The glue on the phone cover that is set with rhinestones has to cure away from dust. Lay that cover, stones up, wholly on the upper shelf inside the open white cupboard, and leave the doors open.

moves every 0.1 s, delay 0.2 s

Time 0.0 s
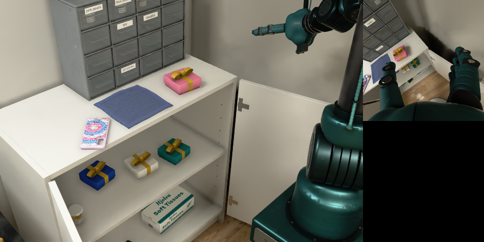C536 R575624535467556576594526522126t500424645i535574647m512574647r488574647l465574647

hold
R494501499t500503500i500496500m500496500r500496500l500496500
R484503496499500499500t500507500i500493500m500493500r500493500l500493500
R473506494497500498500t500510500i500490500m500490500r500490500l500490500
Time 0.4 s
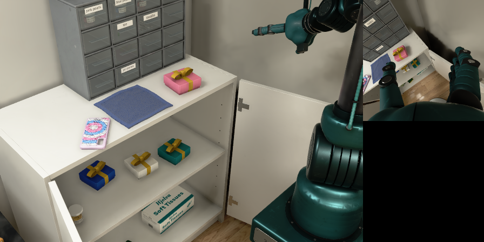C536 R574624535467556576594526522126t500425645i535573647m512573647r488573647l465573647

R466508492496500497500t500511500i500490500m500490500r500490500l500490500
R459509490496499497500t500509499i500489499m500489499r500489499l500489499
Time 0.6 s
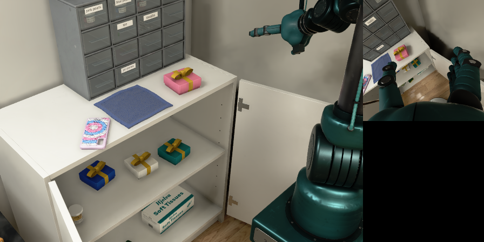C536 R569626534468558575595525521118t500430645i535567647m512567647r488567647l465567647

R455510488497499497500t500508499i500490499m500490499r500490499l500490499
R453510488497499497500t500506500i500496500m500496500r500496500l500496500
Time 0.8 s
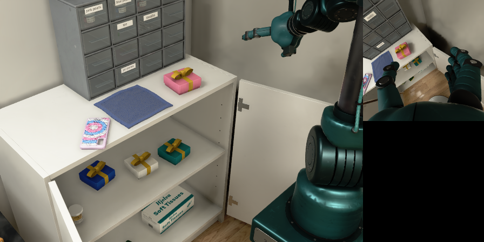C536 R561627532469560573595523521106t500436645i535560647m512560647r488560647l465560647

R454510488497500497500t500506499i500497500m500497500r500497500l500497500
R454511487497500497500t500500501i500497500m500497500r500497500l500497500
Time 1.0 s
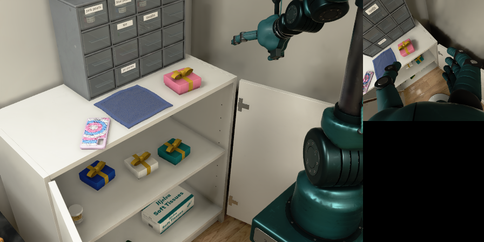C536 R554629530470562572595522521098t500438645i535555646m512555646r488555646l465555646

R454512486498500497500t500509501i500492500m500492500r500492500l500492500
R453512486498500497500t500499499i500499500m500499500r500499500l500499500
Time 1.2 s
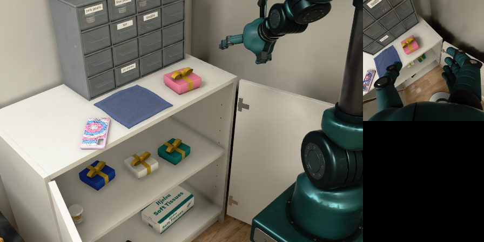C536 R544631528471564571596521521096t500441645i535555647m512555647r488555647l465555647

R451513485498500497500t500503499
R450513484499500497500t500502499
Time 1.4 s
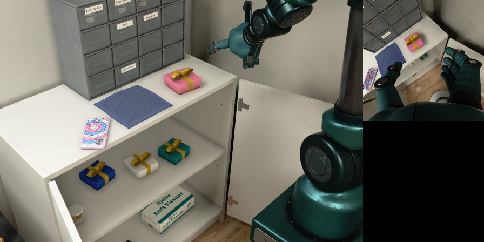C536 R532634524473566570596518520089t500443646i535550647m512550647r488550647l465550647

R449514482500500497500t500502499
R448515481500500497500
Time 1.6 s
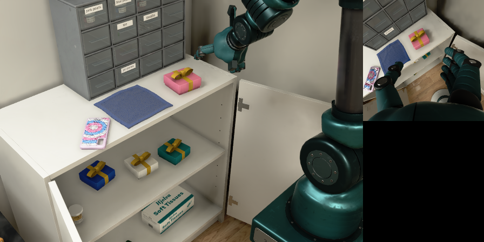C536 R525636522474567569597517520091t500443645i535552647m512552647r488552647l465552647

R449515482500501497500
R448515481500501497500
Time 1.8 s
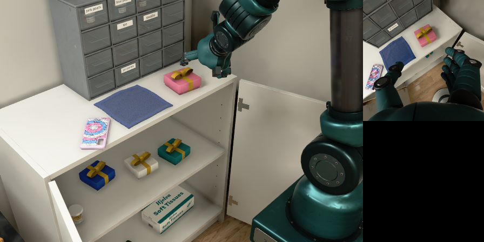C536 R514639518476568569597515520090t500444645i535553647m512553647r488553647l465553647

R449515481501501497500
R450515481502502498500
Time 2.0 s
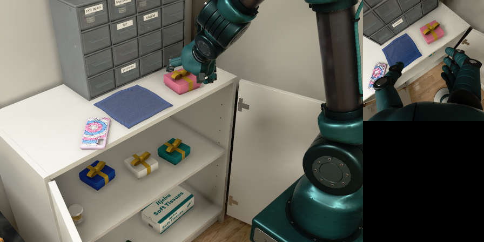C536 R501643514478568570598512519090t500445644i535553647m512553647r488553647l465553647

R450515480502502498500
R450515479502502497500
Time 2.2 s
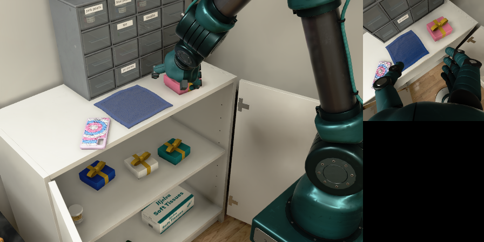C536 R491646510480568571598510517090t500445644i535553647m512553647r488553647l465553647

R451516480503502497500
R450517479503502498500
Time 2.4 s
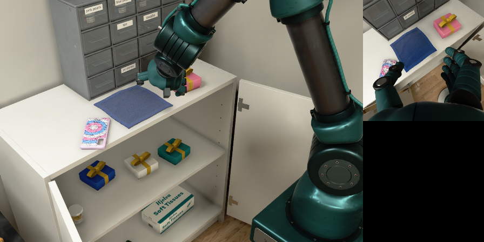C536 R483648507482568572598509516090t500445644i535553647m512553647r488553647l465553647

R450516479503502498500
R450516478503502498500
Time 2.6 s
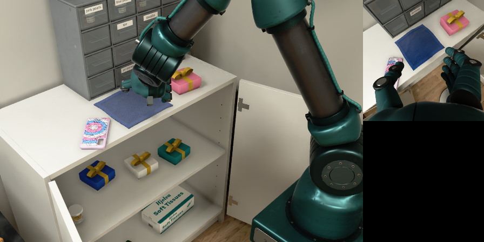C536 R473652502485566573599506515090t500445644i535553647m512553647r488553647l465553647

R451517478503502498500
R452517478504502499500
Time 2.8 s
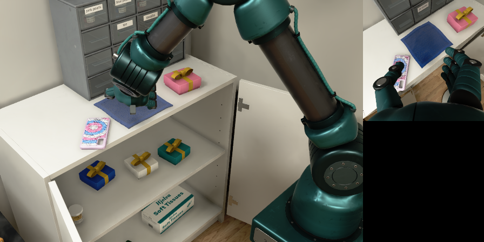C536 R463655498487565575599504513090t500445644i535553647m512553647r488553647l465553647

R452516479504502499500
R455515480503502499500
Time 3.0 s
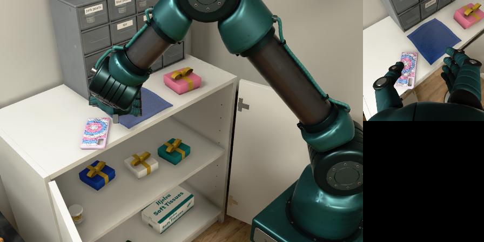C536 R453658494489564576599503512090t500445644i535553647m512553647r488553647l465553647

R460514482503502499500
R468512485503502500500
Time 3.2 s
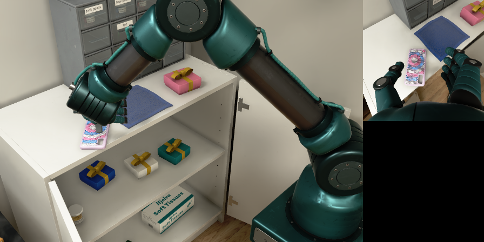C536 R443661489491562578599501510090t500445644i535553647m512553647r488553647l465553647

R475509489502501500500
R482506492
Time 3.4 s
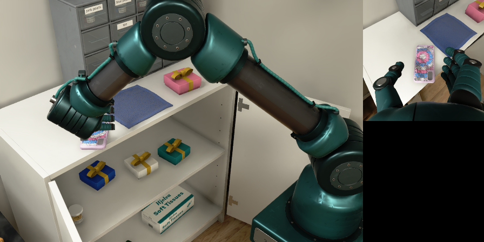C536 R434665485493560580600500508090t500445644i535553647m512553647r488553647l465553647

R489504495501500500500
R495502497
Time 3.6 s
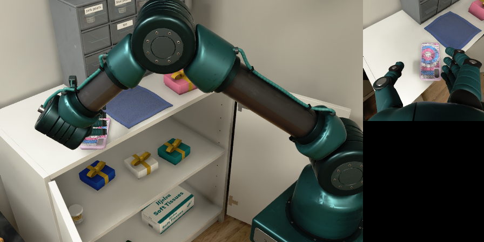C536 R430666483494559580600500508090t500445644i535553647m512553647r488553647l465553647

hold
hold
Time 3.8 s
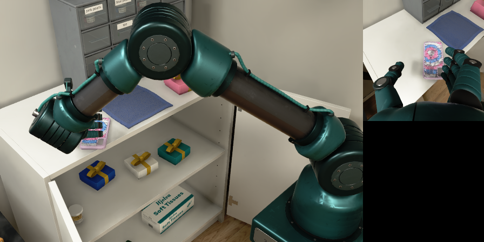C536 R429667483494559581600500508090t500445644i535553647m512553647r488553647l465553647

hold
R500505505
R501510510
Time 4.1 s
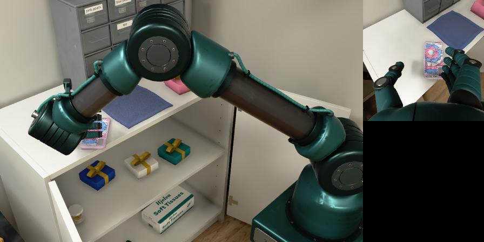C536 R429667483494559581600500508090t500445644i535553647m512553647r488553647l465553647

R501514511
R501513508
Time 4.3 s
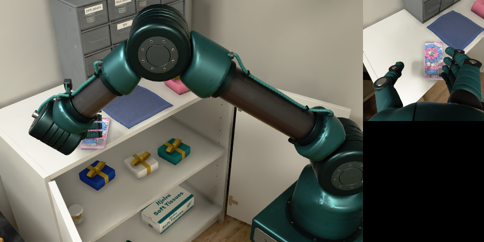C536 R429669485494559581600500508090t500445644i535553647m512553647r488553647l465553647

R501513505
R501511503
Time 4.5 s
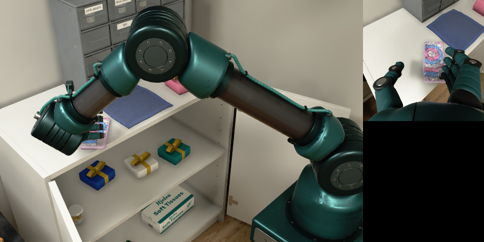C536 R429671486494559581600500508090t500445644i535553647m512553647r488553647l465553647

R500511501
R500509500
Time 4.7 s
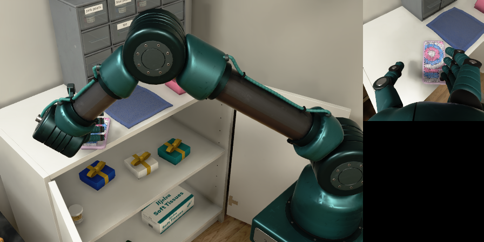C536 R429674487494559581600500508090t500445644i535553647m512553647r488553647l465553647

R500506499500498500500
R500502497500495500500
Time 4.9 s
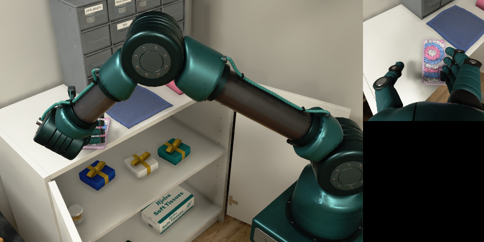C536 R429676487494559581600500508090t500445644i535553647m512553647r488553647l465553647

R501500496500491500500
R501500496500488500500
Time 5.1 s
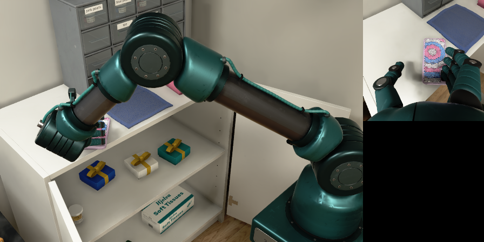C536 R429676487491559580599500511090t500445644i535553647m512553647r488553647l465553647

R502500495500486500500
R502500494500484500500
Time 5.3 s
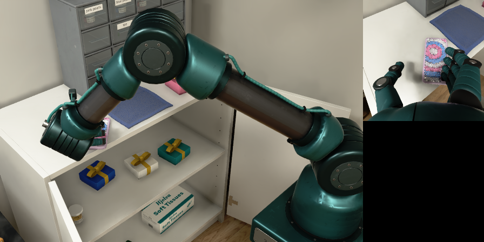C536 R429676486485559580598500519090t500445644i535553647m512553647r488553647l465553647

R503500493500481500500
R503501493500480500500
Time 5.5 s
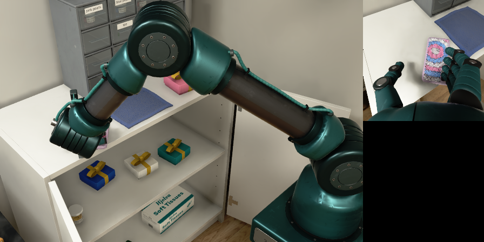C536 R430676484476559577596500529090t500445644i535553647m512553647r488553647l465553647

R504500493500481501500l500499500
R505500493499481501500
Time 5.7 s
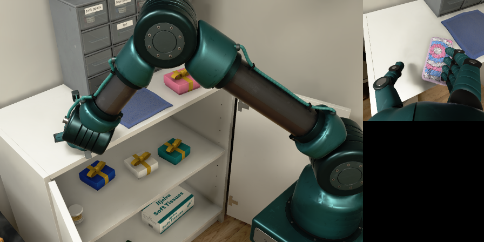C536 R430676483468559575592499539090t500445644i535553647m512553647r488553647l465553647

R506501493499480500500
R506501494500480500500
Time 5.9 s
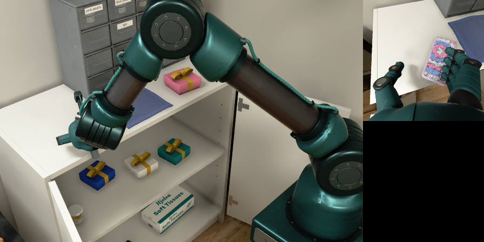C536 R431676481456558568584500554090t500445644i535553647m512553647r488553647l465553646

R506501494500480500500
R506501494499481501500
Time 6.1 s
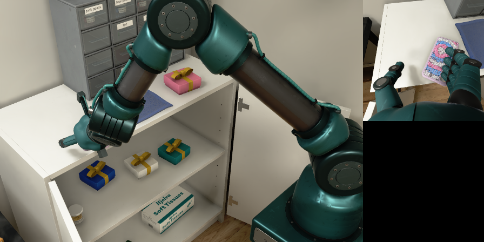C536 R431676480449559563578499563089t500445644i535553647m512553647r488553647l465553646

R507501495499480501500
R508501495499480501500
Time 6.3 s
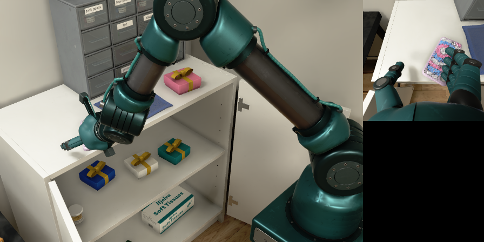C536 R433676478440559554566499575089t500445644i535553647m512553647r488553647l465553646

R508501496499480500500l500499501
R508502496499480500500
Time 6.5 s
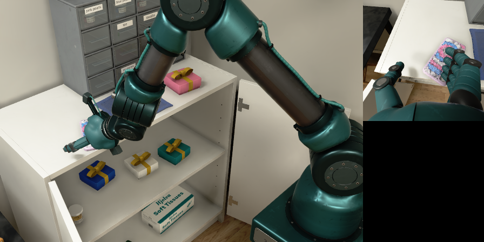C536 R434676477432559545555499583089t500445644i535553647m512553647r488553647l465553646

R509502497499480500500
R509502498499480501500
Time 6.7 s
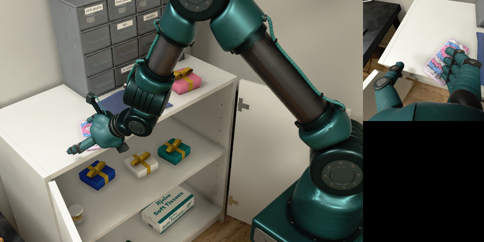C536 R436676476427559535543499590089t500445644i535553647m512553647r488553647l465553647

R509501499499480501500
R509501499499480501500
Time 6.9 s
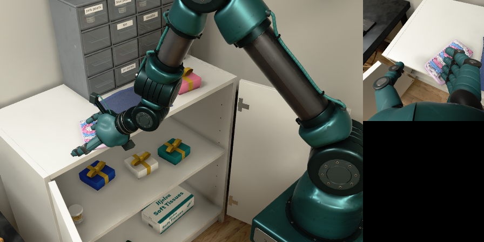C536 R438676475423559526531499595089t500445644i535553647m512553647r488553647l465552647

R509501499499480500500l500501500
R508501500499481500500
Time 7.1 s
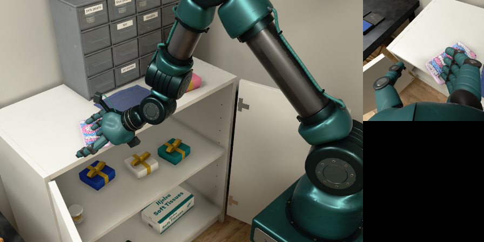C536 R439676474420558515518499598089t500445644i535553647m512553647r488553647l465552647

R507501500498483501500
R506501500498485501500l500500499
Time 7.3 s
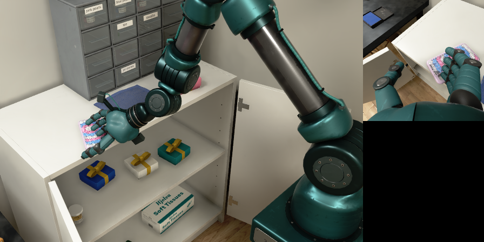C536 R441676474419559505505499600090t500445644i535553647m512553647r488553647l465553647

R505501501499489500500
R503501501499492500500
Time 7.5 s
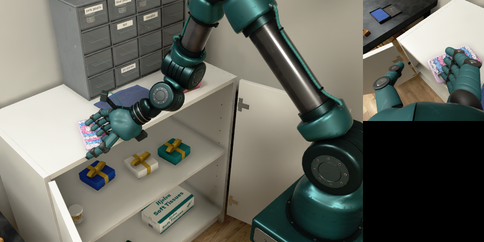C536 R443676474419558497495500600090t500445644i535553647m512553647r488553647l465553647

R502501500499495500500
hold
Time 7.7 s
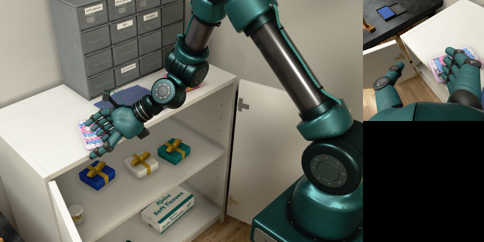C536 R443676474419558493491500600090t500445644i535553647m512553647r488553647l465553646

R500502500500499500500
hold
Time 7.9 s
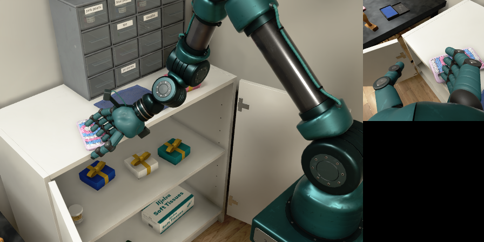C536 R444676474419558490488500599090t500445644i535553647m512553647r488553647l465553646

hold
R500501500l500500501
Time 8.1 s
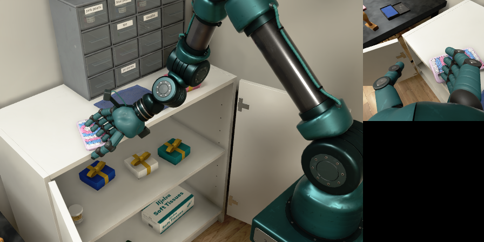C536 R444676474419558490488499599090t500445644i535553647m512553647r488553647l465553646

hold
R500500500499501500500
R500499501499504500500
R499499501500506499500
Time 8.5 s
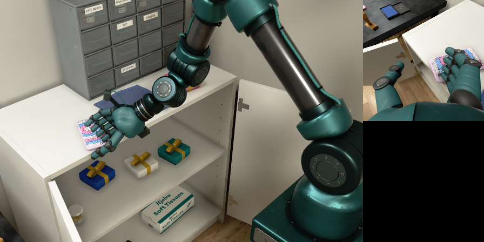C536 R444676474419558490488499599090t500445644i535553647m512553647r488553647l465553647

R498499501500508499500
R497499501500508499500
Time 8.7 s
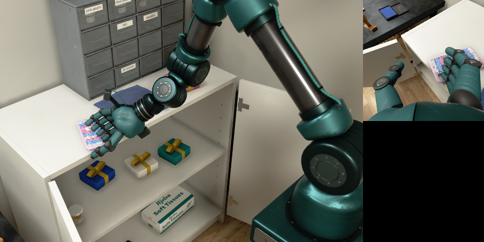C536 R444676474419558494492500600090t500445644i535553647m512553647r488553647l465553647

R497499500500506500500
R497500500500505500500
